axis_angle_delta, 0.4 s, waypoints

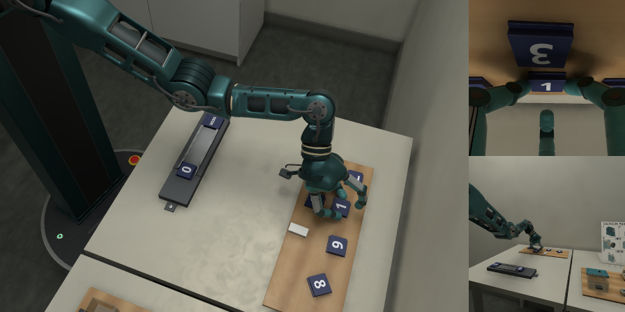R 720 132 782, 59 12 -80, 20 94 29, 42, tips 0 -30 152, 27 15 152, -24 14 152. Camera 773 -389 1606, -32 49 -81, 83 55 0

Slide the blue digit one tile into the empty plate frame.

position: -0.1 0.1 1.8; rotation: 0.21 0.98 0.01 0.4; gripper: 2.4; thumb: 0.0 0.5 -0.1; index: -0.6 -0.3 -0.1; middle: 0.5 -0.3 -0.1
